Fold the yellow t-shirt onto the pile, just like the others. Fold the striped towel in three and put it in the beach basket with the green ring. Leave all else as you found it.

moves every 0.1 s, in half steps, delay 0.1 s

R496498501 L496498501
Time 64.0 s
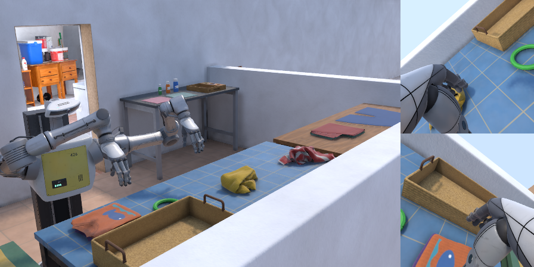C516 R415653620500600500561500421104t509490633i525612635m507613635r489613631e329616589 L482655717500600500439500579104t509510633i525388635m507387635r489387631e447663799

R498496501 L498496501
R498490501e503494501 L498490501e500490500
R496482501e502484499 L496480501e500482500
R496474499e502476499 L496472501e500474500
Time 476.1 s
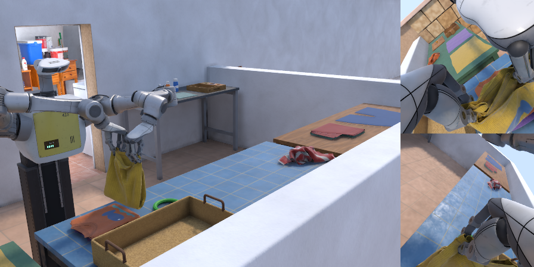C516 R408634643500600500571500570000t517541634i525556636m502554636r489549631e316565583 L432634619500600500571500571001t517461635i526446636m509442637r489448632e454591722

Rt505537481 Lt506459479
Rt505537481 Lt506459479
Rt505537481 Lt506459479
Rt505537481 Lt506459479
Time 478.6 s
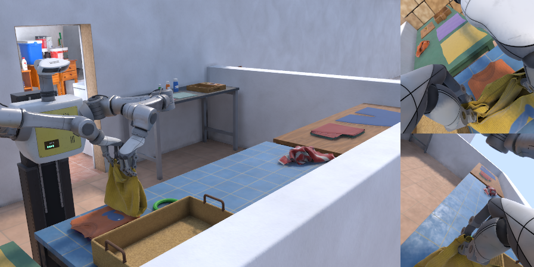C516 R405646640510599510569485571000t517541634i525556636m502554636r489549631e309576576 L427646613510599511569485571001t516462635i526446636m509443637r489448632e451593710

R475518474508500493500t505537481 L479518480508500491500t506459479
R474520477508500493500t505537481 L476518478508500491500t506459479e478494457
R472520478506500494500t505537481 L476518478506500492500t506459479
R471520476506500494500t505537481 L474518477506500492500t506459479
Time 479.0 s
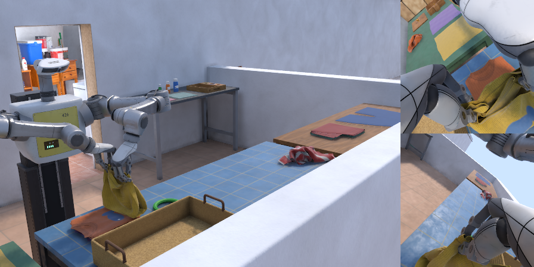C516 R400650634516597517568476570000t517541634i525557636m502554636r489549631e300583571 L422650608516597517568476570001t516462635i526446636m509443637r489448632e447592702

R473520475506500494500t505537481 L474518479506500494500t506459479
R473522475506500494500t505537481 L474518477504500494500t506459479
R473520475505500496500t505537481e463536489 L476520476504502494500t506459479
R474520477505500496500t505537481e463536491 L476522478506500494500t506459479
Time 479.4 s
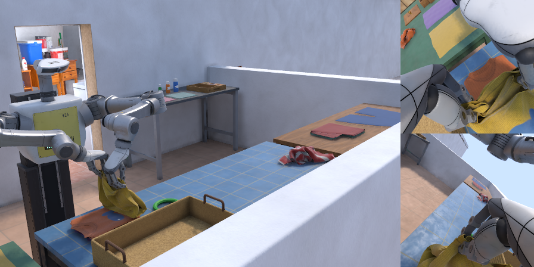C516 R395654628521595522566470568000t517541634i525557636m502554636r489549631e290591568 L417654603521595522566470569001t516462635i526446636m509443637r489448632e442592694

R474522477506500494500t505537482e464542493 L474520479506500494500t506459479
R473524475506500494500t505537482 L476522478504500494500t506459479
R474524477505500496500t505536482 L477524480504500494500t506459479
R474526479505500496500t505536481 L477526482504500494500t506459479
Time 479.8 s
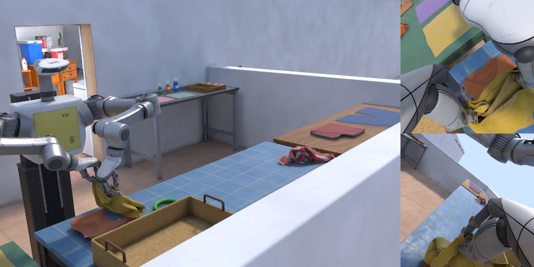C516 R389659623525593526565464567000t517542634i525557636m502554636r489549631e281599566 L412659598525593526565464567001t516462635i526446636m509443637r489448632e437594685

R477528480505500496500t505536481 L477526482504500494500t506459479
R476528478505500496500t505536481 L479526480504500494500t506459479
R476528476504500494500t505536481 L479528480503500495500t506458479
R476528478504500494500t505536481 L479528481503502495500t506458479
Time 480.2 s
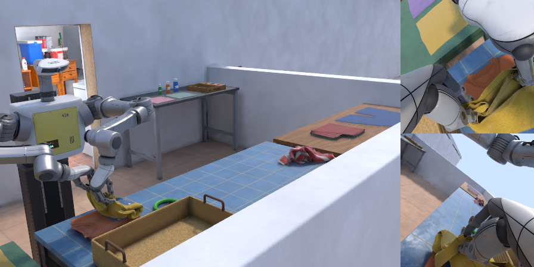C516 R384665617528591529564459565000t517542634i525557636m502554636r489549631e273607566 L408665593528591530563459566001t516462635i526446636m509443637r489448632e431597678

R477528480505500496500t505536481 L477528482504502494500t506458479
R479528480503500497500t505536481 L477528482504500494500t506458479
R479528481503500497500t505536481e480532504 L480528483503500495500t506458479e464514467
R482530485503500497500t505536481e485530505 L483528487503500497500t506458479
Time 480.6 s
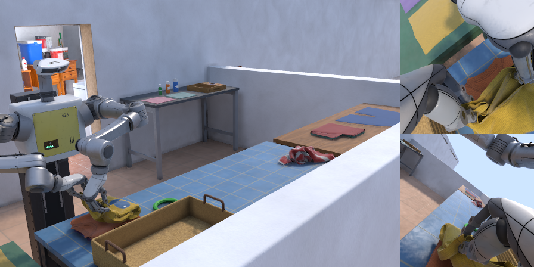C516 R379671612532589533562455564000t517542634i525557636m502554636r489549631e266616567 L403672589532589533562454564001t516462635i526446636m509443637r489448632e424601671

R483530487503500497500t505536481e487534506 L486528488503500497500t506458479
R485530486503500497500t505536481e487534506 L485530486t506458479
R483530487503500497500t505536481e485532507 L482528485501500496500t506458479
R486522490t505536481 L486522490t506458479
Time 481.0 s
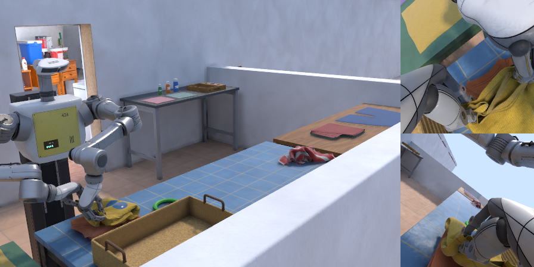C516 R375678609534587535561451563000t517542634i525557636m502554636r489549631e262622568 L400678585534587535561451563001t516462635i526446636m509443637r489448632e417604666

R492510496t505536481 L493510498501500497500t506458479
Rt505536481 Lt506458479
Rt505536481 Lt506458479
Rt505536481 Lt506458479
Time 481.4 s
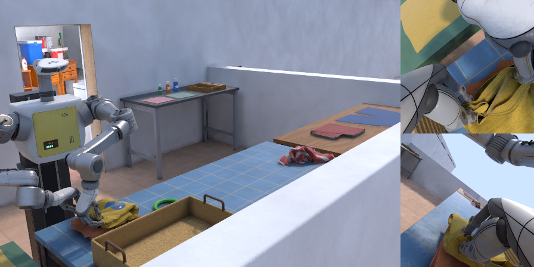C516 R373681607535587536560450562000t517542634i525557636m502554636r489549631e260625569 L398681583535586536560449562001t516462635i526446636m509443637r489448632e414606663

Rt505536481 L499498503t506458479
Rt505536481 Lt506458479
R501498504t505536481 L501498504t506458479
R504498505t505536481 Lt506458479
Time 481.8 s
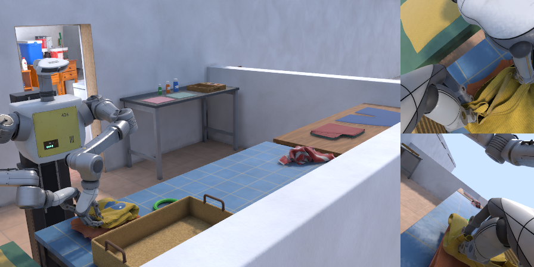C516 R373681607535587536560450562000t517542634i525557636m502554636r489549631e260624569 L398681583535586536560450562001t516462635i526446636m509443637r489448632e413606663

Rt505536481 Lt506458479
Rt505536481 Lt506458479
Rt505536481 Lt506458479
Rt505536481 Lt506458479
Rt505536481 Lt506458479
Rt505536481 Lt506458479
Rt505536481 Lt506458479
Rt505536481 Lt506458479
Rt505536481 Lt506458479
Rt505536481 Lt506458479
Rt505536481 Lt506458479
Rt505536481 Lt506458479
Rt505536481 Lt506458479
Rt505536481 Lt506458479
Rt505536481 Lt506458479
R499498503t505536481 L499500503t506458479
R495504497503500497500t505536481 L496506499503500497500t506458479
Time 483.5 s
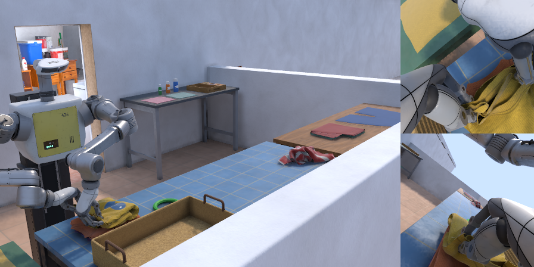C516 R374681607535587536561450562000t517542634i525557636m502554636r489549631e261624569 L398681583535586536560450562001t516462635i526446636m509443637r489448632e414606663

R489512493508500493500t505536481 L492512494506500494500t506458479
R486516490510500491500t505536481 L487514492508502493500t506458479
R489516491510500491500t505536481 L487514492510502491500t506458479
R489516493508500491500t505536481 L489514491510500491500t506458479
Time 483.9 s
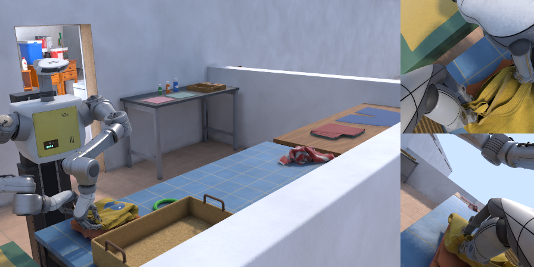C516 R372684605539583540558444559000t517542634i525558636m502554636r489549631e258630570 L396684582539583540558444559001t516462635i526446636m509443637r489448632e408608660

R489516493508500491500t505536481 L489514493508500491500t506458479
R492510494t505536481 L491508499t506458479
Rt505536481 Lt506458479
R501500504500500500500t505536481 Lt506458479
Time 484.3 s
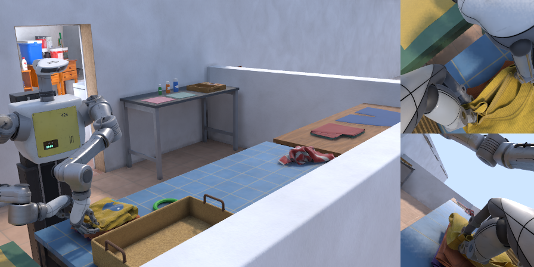C516 R370686603543579544555438556000t517542634i525558636m502554636r489550631e255637573 L395687580543579544555439557001t516462635i526446636m509443637r489448632e397612655

Rt505536481 Lt506458479
Rt505536481 Lt506458479
Rt505536481 Lt506458479
Rt505536481 Lt506458479
